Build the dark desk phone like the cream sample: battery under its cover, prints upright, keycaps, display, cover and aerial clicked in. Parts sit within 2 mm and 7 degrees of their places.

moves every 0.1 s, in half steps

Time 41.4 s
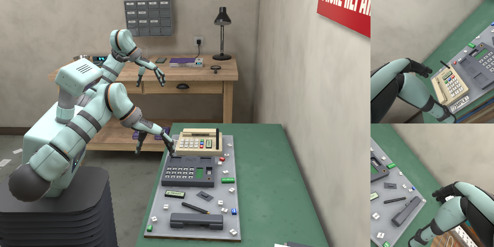C526 R472619454500600500600500500081t513490603i518589604m503590605e401610408 L459602558500600500400500500081t513510603i518411604m503410605e419585627

R498496502 L496498503
R496490503 L496492503
R492478501500500498500e500486500 L494478501500500498500e488478498
R492464501e496470501 L490464502e476456500
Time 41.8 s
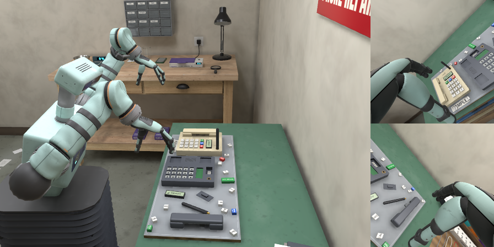C526 R472617454500600500600500500081t513490603i518589604m503590605e401609408 L459601558500600500400500500081t513510603i518411604m503410605e418583626

R490450502e496456503 L488452502e475446498
R492444501e501454506 L492446501e479446495
R498448502e501454506 L498448502e485450494
R501454504e499456504 L500454502e487454496
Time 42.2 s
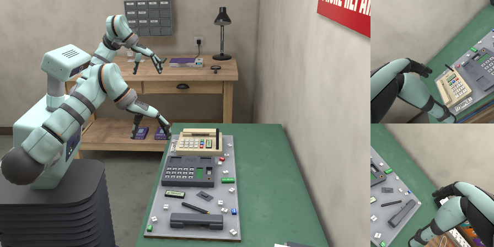C526 R470605453501600500600499500081t513490603i518589604m503590605e400599409 L458589558501600500400501500081t513510603i518411604m503410605e412570626

R500462502e496458503 L502462502e489456498
R500460502e496456503 L500460502500500498500e489456498
R498456502500500498500e497456505 L496458503e488456498
R496458503e497460505 L496460503e489458498
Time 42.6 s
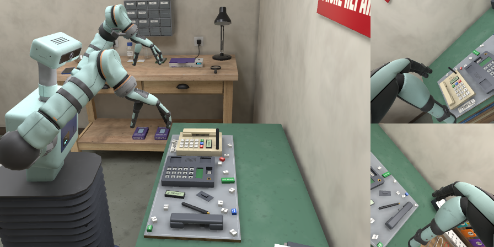C526 R470595454501600500600499500081t513490603i518589604m503590605e399589410 L458579558501600501400501500081t513510603i518411604m503410605e408560625

R498460502e501460504 L498460502e493460495
R500462502e501460504 L502462502e493460495
R502462502e501462504 L502464502e493460495
R502462502500500502500e503462506 L500462502500500502500e495460495
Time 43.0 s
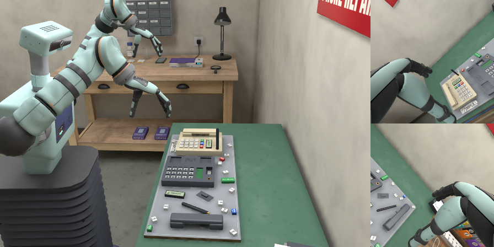C526 R471588454501600500600499500081t513490603i518589604m503590605e398580411 L459572558501600500400501500081t513510603i518411604m503410605e406550624

R500470502e501464504 L500468502e495462497
R500482502e498474500 L502482502e498472500
R500494502 Le502488502
L500498502
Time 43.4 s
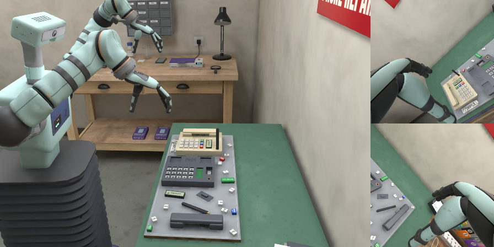C526 R472585454500600500600500500081t513490603i518589604m503590605e398574411 L459568558500600501400500500081t513510603i518411604m503410605e405544624

hold
L498496502
hold
B502501499
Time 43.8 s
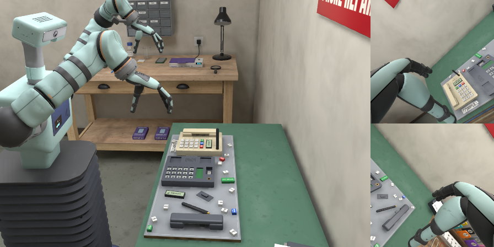C526 R472585454500600500600500500081t513490603i518589604m503590605e398575411 L460569558500600501400500500081t513510603i518411604m503410605e406544624

B510505496
B524511490
B537517484
L520506511498500502500 B545521480
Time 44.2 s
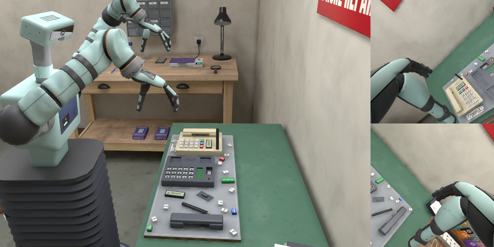C526 R476584454501600501600499497081t513490603i518589604m503590605e404575414 L467567559501600501400501503081t513510603i518411604m503410605e418545627

B547523480
B544521481
B535516485
B521510491
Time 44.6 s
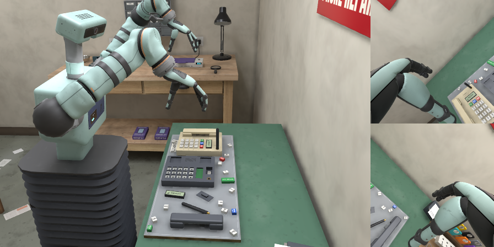C526 R496585458499600500600501491081t513490603i518589604m503590605e415575420 L493570563499600500400499509081t513510603i518411604m503410605e442544632

B508504496
L478488493
hold
hold
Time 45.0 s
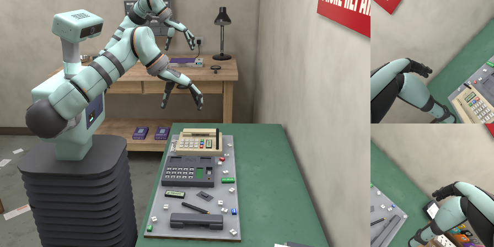C526 R493584456501600501600499491081t513490603i518589604m503590605e416574420 L490567561501600501400501509081t513510603i518411604m503410605e444544632

hold
hold
hold
hold
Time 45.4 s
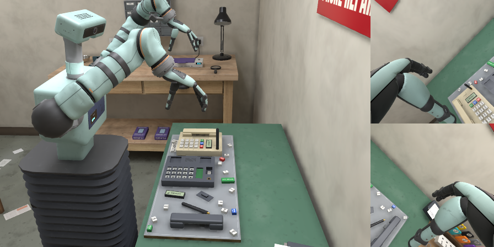C526 R496585456500600500600500491081t513490603i518589604m503590605e417575421 L493569562500600500400500509081t513510603i518411604m503410605e445544632

hold
hold
E500504
E503524
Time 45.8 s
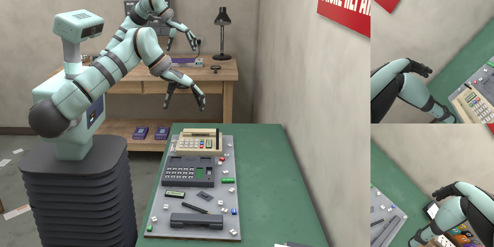C526 R494585456500600500600500491081t513490603i518589604m503590605e417575421 L492568561500600500400500509081t513510603i518411604m503410605e444544632

E506554
E510586
E512606
E512609
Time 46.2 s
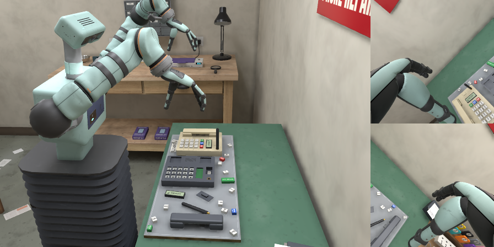C526 R495585456500600500600500491081t513490603i518589604m503590605e417575421 L492568562500600500400500509081t513510603i518411604m503410605e444544632

E510592
E506559
hold
hold
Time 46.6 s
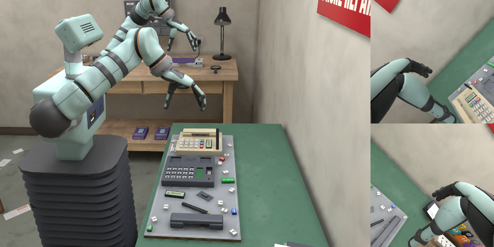C526 R495585456500600500600500491081t513490603i518589604m503590605e417575421 L492568562500600500400500509081t513510603i518411604m503410605e444544632

hold
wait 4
Ri499500500m500496500
Ri498500500m500476497
Ri496500500m501455480
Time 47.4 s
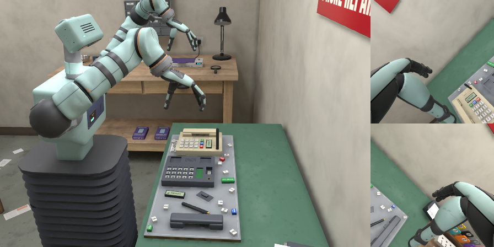C526 R495585456500600500600500491081t513490603i517589604m503588605e417575421 L492568562500600500400500509081t513510603i518411604m503410605e444544632

Ri496500500m501454466
Rm501470461
Rm500488474
hold
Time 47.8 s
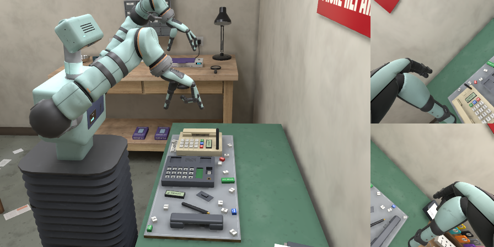C526 R495585456500600500600500491061t513490603i513588604m505537566e417575421 L492568562500600500400500509081t513510603i518411604m503410605e444544632

Rm501499496
R499498504t500502501i500498501 L499496504
R500498520500492500500t500507501i500493499 L503488514500502500500
R499496539500484500500t500510498i499488494 L509482529500504500500
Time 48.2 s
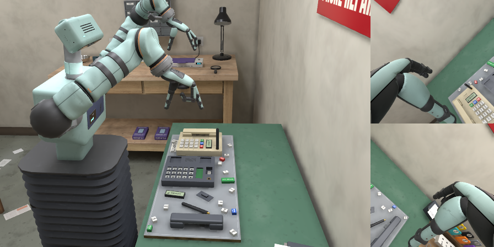C526 R495585457500600500600500492059t513490603i513587605m505536563e418575421 L492568562500600501400500510081t513510603i518411604m503410605e444545633

R501496559500472500500t500512494i500487490 L523486557500510500500
R501496573500460500500i500489487 L535494581500516500500
R503496581500452500500i501490491 L542504596500522500500
R505496580500446500500t497499492i501490495 L542516596500526500500
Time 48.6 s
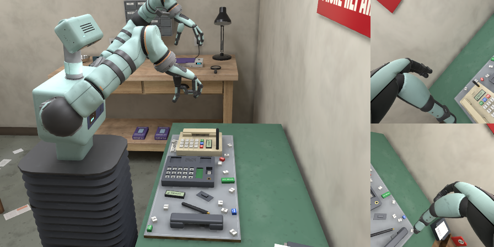C526 R496585472500600500598500521031t514508605i513568593m506536563e424575424 L500566578500600501402500522081t513510603i518411604m503410605e444552643

R504504575500442500500i501490499 L536544583500526498500
R503512569500440500500t499499487i500495500 L528572564500524498500
R501528561500442500500t499505491i500496500 L519592545500520500500
R500546553502444500500t501510495 L512602532500516500500
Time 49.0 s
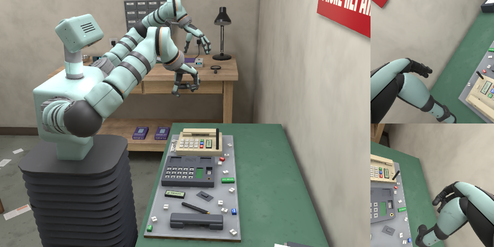C526 R497587486500600499582501557029t513507594i514560591m506536563e434580428 L507579592500600500407500537081t513510603i518411604m503410605e443565656

R500562545502446500500t501511497 L508606523500512500500
R499572539500450500500t500503500i500498500 L505610515500510500500
R500582533500456500500t500503499i501494498m500500498 L504612511500510500500
R499590527500462500500t500501500i500500501m499500500 L502610510500508500500
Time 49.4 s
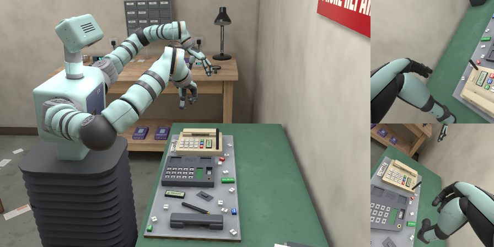C526 R498605497500600500550501587018t513516591i514557591m506536562e441591430 L509607597500600500412500547081t513510603i518411604m503410605e440575663

R500596520502466500500t501503500i500502501 L501608506500506500500e502528510
R499600516502470500500t500503500m500500501 L498602502500504500500
R498602513500474500500 L498584500500502500500
R498602509500476500500 L498566500500502500500
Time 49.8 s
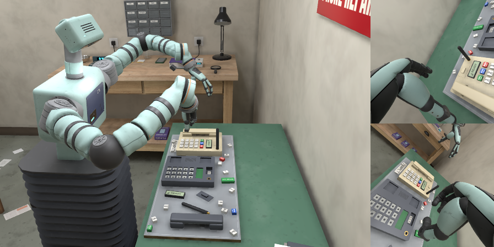C526 R498627501500600500528500596016t514519591i514559592m505536562e443606431 L510629598500600500413500550081t513510603i518411604m503410605e440581665

R497604507500480498500 L498536500
R497604507500482498500 L496510501
R499598504500486500500 L496498499
R498590502500490500500
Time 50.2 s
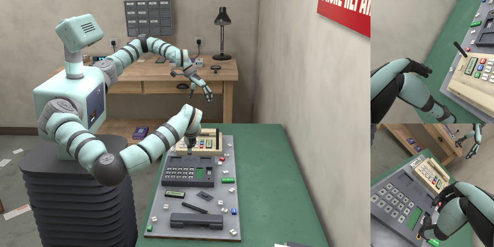C526 R498651502500600500514500599015t514520591i514559592m505536562e443621433 L510635598500600500414500551081t513510603i518411604m503410605e441583666

R496574501500492500500
R498556500498494498500
R498530500
R498506498500498500500
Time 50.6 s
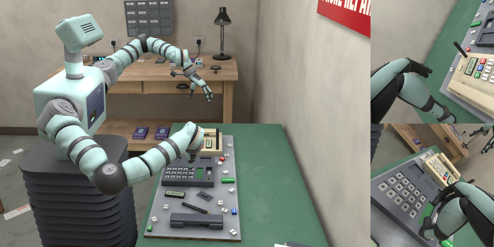C526 R498664503500600500510500600015t514520591i514559592m505536562e442628435 L510635598500600500414500550081t513510603i518411604m503410605e441583666

hold
R498496500
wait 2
R498496498 L498496498
R498494498 L498494498
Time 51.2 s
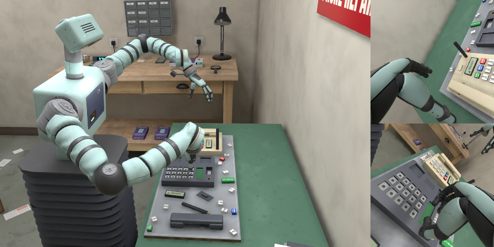C526 R498664503500600500509500600015t514520591i514559592m505536562e442628435 L510634598500600500414500550081t513510603i518411604m503410605e441583665

hold
hold
hold
R490490500500514500500
R482484501500530500500
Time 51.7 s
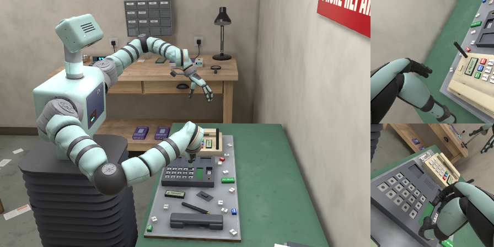C526 R498663503500600500513500599015t514520591i514559592m505536562e441627434 L510634598500600500414500550081t513510603i518411604m503410605e441583665

R476486500500546500500
R472492501500558500500
R470494502502566500500e469496473
R470496502502572500500e474500480
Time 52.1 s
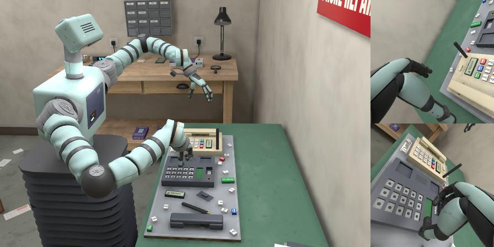C526 R493661503500600499547501588015t514520591i514559592m505536562e434625427 L510634598500600500414500550081t513510603i518411604m503410605e441583665

R470496502500574500500e486498488
R472498503500574500500e498500498
R472498503500576500500e512504510
R472498501500576500500
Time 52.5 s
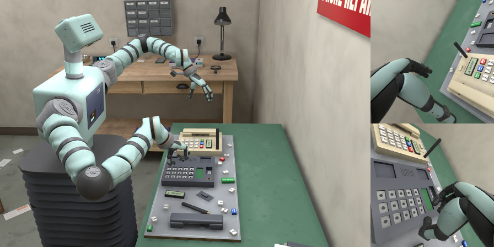C526 R486661503500600499590500543015t514520591i514559592m505536562e433625426 L510634598500600500414500550081t513510603i518411604m503410605e441583665

R472500501502568500500
R474504503502560500500
R478508502500548500500
R482510501500536500500
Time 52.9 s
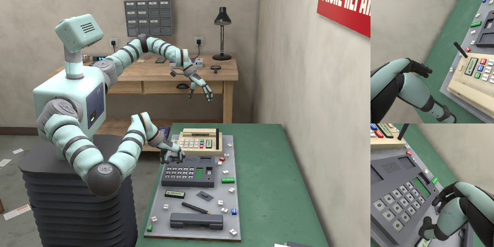C526 R481663504501600500600499499015t514520591i514559592m505536562e439626431 L510634598500600500414500550081t513510603i518411604m503410605e441583665

R488508500500520500500
hold
hold
hold
hold
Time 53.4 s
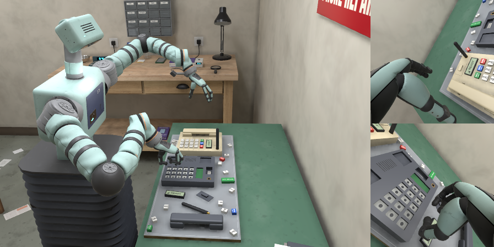C526 R480664504501600500600499490015t514520591i514559592m505536562e441627433 L510634598500600500414500550081t513510603i518411604m503410605e441583665

R514494499500494500500t500497500i499502499
R533490500500484502500
R549492501500470502500
R563496500500460500500i500501500
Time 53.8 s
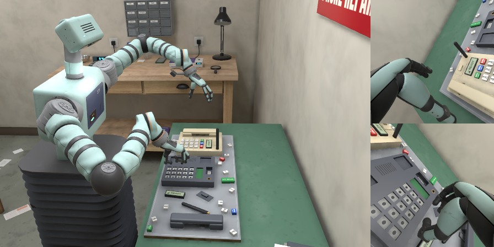C526 R486663504499600500600501503019t514518590i514561591m505536562e440627432 L510634598500600500414500550081t513510603i518411604m503410605e441583665

R569496499500450498500
R569496499502442498500
R567498500502440498500
R567498500502440498500
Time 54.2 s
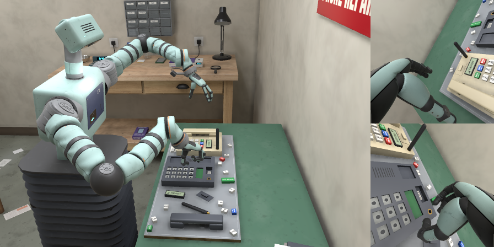C526 R502663504499600499590501543019t514517591i514561591m505536562e440626432 L510634598500600500414500550081t513510603i518411604m503410605e441583665

R565498502502438498500
R565498502502438498500
R565504500500438500500e540510552
R567508500500438498500e549512568
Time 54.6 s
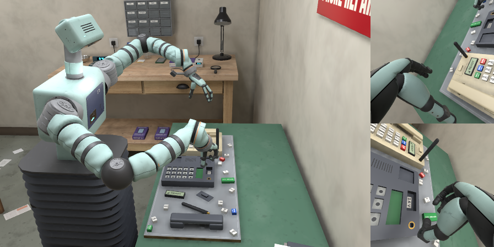C526 R515663504499600500566500575019t514517591i514561591m505536562e447627440 L510634598500600500414500550081t513510603i518411604m503410605e441583665

R567514500500440498500
R563524500500446498500
R553536500499458496500
R539544501497468496500 L496496501
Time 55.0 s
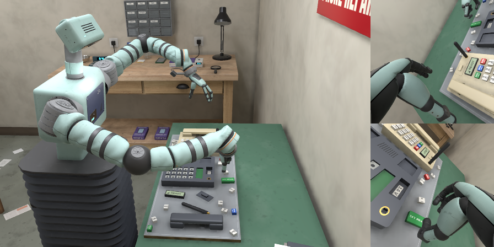C526 R531670505499600501525499597019t514517591i514561591m505536562e459627459 L510634598500600500414500550081t513510603i518411604m503410605e441583665

R522544498498480498500
R508538499498490498500
R500520498
R495504497
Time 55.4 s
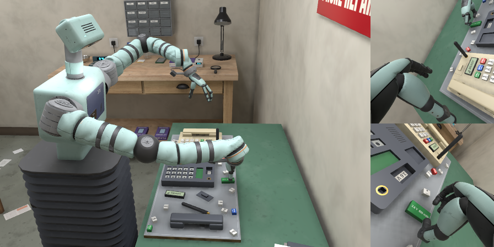C526 R535678505499600501515499599019t514517591i514561591m505536562e463626471 L510634598500600500414500550081t513510603i518411604m503410605e441583666

hold
hold
hold
hold
hold
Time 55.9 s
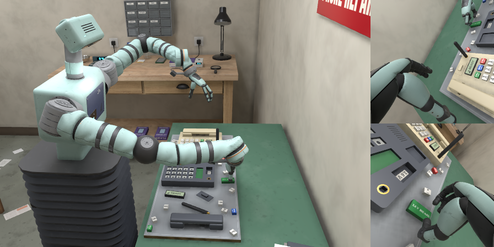C526 R535678505500600500515500599019t514517591i514561591m505536562e462626471 L510634598500600500414500550081t513510603i518411604m503410605e441583666

R493496497
hold
hold
hold
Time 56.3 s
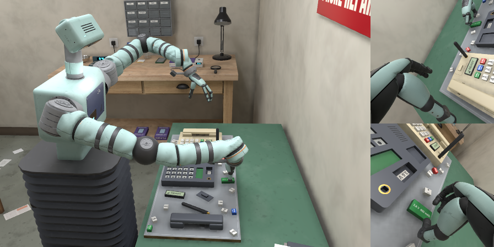C526 R534678504500600500515500599019t514517591i514561591m505536562e462626470 L510634598500600500414500550081t513510603i518411604m503410605e441583666

R491502504
R487508506
R487512505
R488512502
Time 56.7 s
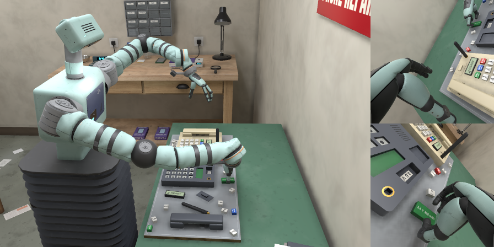C526 R533681506500600500515500599019t514517591i514561591m505536562e461629469 L510634598500600500414500550081t513510603i518411604m503410605e441583666

R492512501
R496510499
R496504499
hold
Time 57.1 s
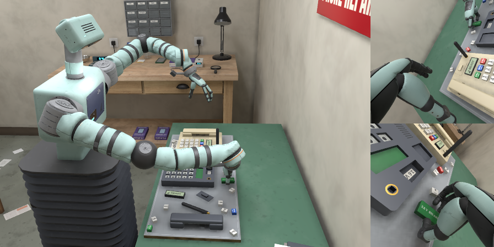C526 R532683506500600500515500599019t514517591i514561591m505536562e461630469 L510634598500600500414500550081t513510603i518411604m503410605e441583666

hold
Rt500503500i500497500
Rt501505500i501495500
hold
Ri501495500
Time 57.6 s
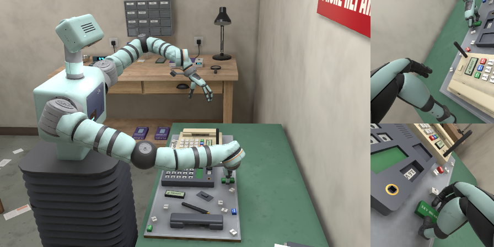C526 R532683506500600500515500599013t514521591i515557591m505536562e461630469 L510634598500600500414500550081t513510603i518411604m503410605e441583666

Rt500502500i500495500
hold
Rt500498500i500499500
R498498498t500501499i500498499m500500499
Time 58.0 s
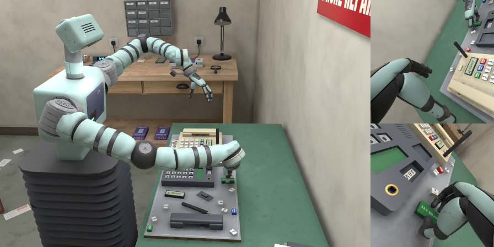C526 R532683506500600500515500599011t514522591i515554592m505536562e461630469 L510634598500600500414500550081t513510603i518411604m503410605e441583666

Rt500504498i501496498m500500497
Rt500507498i501494498
R496496499i501493497m500500497
R496494499m500500497
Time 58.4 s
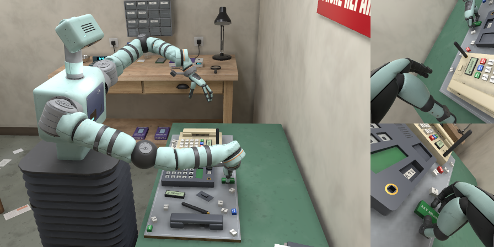C526 R533683506500600500515500599011t514522591i515554592m505536560e461630469 L510634598500600500414500550081t513510603i518411604m503410605e441583666

R496490499
R496484499m500500497
R496480499
R496484499
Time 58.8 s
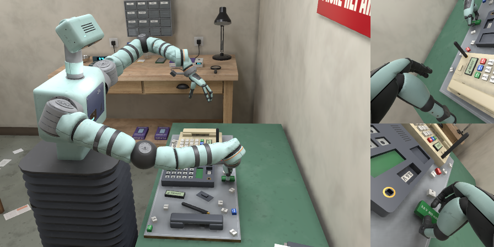C526 R533681506500600500515500599011t514522591i515554592m505536556e461629468 L510634598500600500414500550081t513510603i518411604m503410605e441583666

Rm500500498
hold
hold
R494480501500510500500m500501498
R490464502500522500500
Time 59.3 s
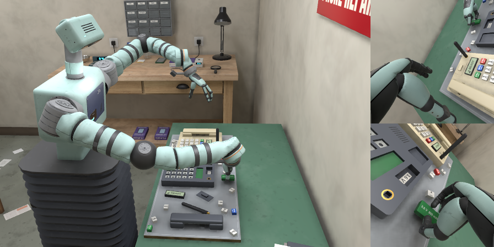C526 R532679506500600500518500598011t514522591i515554592m505537554e460629466 L510634598500600500414500550081t513510603i518411604m503410605e441583666

R483464505500536500500
R477468508500552500500
R474478511502564500500
R474486513502570502500
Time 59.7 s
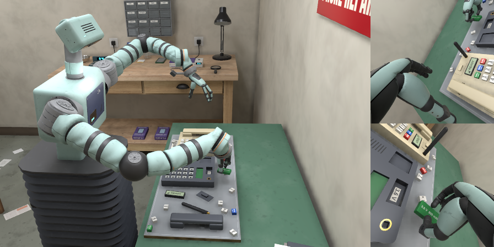C526 R529673507500600499547501588011t514522591i515554592m505537553e454630452 L510634598500600500414500550081t513510603i518411604m503410605e441583666

R474490515502572502500
R472494515502572502500
R472496515502572500500
R474496513502572500500
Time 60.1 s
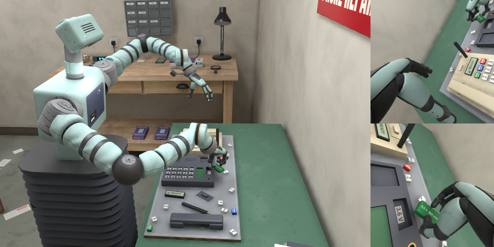C526 R523672511499600500589501545011t514522591i515554592m505537553e451629447 L510634598500600500414500550081t513510603i518411604m503410605e441583666

R474494513502570500500
R472496515502566500500
R474496515502558500500
R476498513500546500500
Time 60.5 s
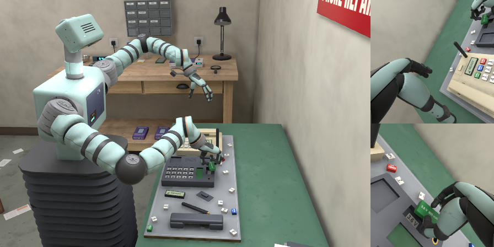C526 R518671514501600501600500497011t514522591i515554592m505537553e453631451 L510634598500600500414500550081t513510603i518411604m503410605e441583666

R483506509500528502500
R491514504500512502500
R494510499500504500500
R496502499500502500500
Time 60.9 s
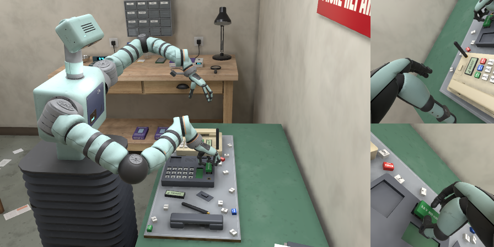C526 R515674516500600501599500484011t514522591i515554592m505537553e454633454 L510634598500600500414500550081t513510603i518411604m503410605e441583666

hold
hold
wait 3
R500498498
hold
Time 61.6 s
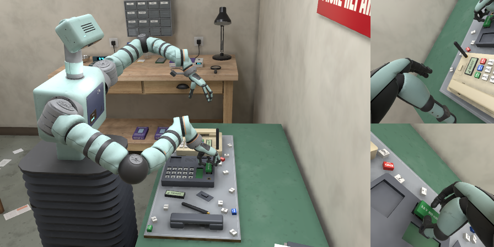C526 R515674516500600501599500483011t514522591i515554592m505537553e454633454 L510634598500600500414500550081t513510603i518411604m503410605e441583666

hold
hold
R498500498
R500504498
R500504498
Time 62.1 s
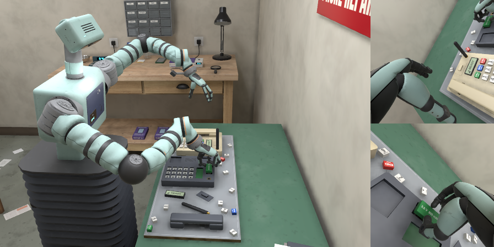C526 R516675516500600501599500483011t514522591i515554592m505537553e454634454 L510634598500600500414500550081t513510603i518411604m503410605e441583666

hold
hold
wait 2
R498498498
R498500498
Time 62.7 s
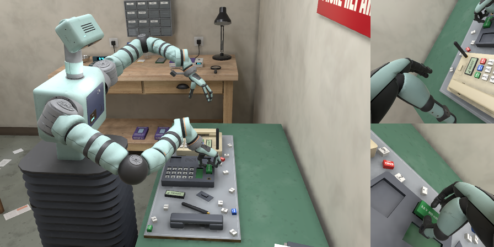C526 R516676516500600501599500483011t514522591i515554592m505537553e454634454 L510634598500600500414500550081t513510603i518411604m503410605e441583666

R496504499
R496504499
R498504498
R498506498
